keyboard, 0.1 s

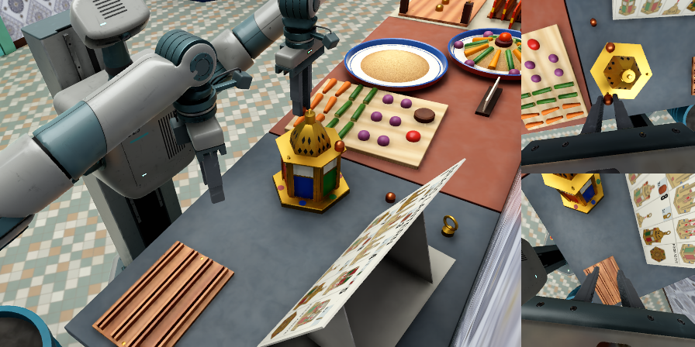R -132 554 584, 0 100 0, 35 0 -94, 42. L 51 600 892, 0 100 0, -60 0 -80, 22. Base. Camera 794, -5 67 74, 100 8 0

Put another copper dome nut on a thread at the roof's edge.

L> a1 f6 x22
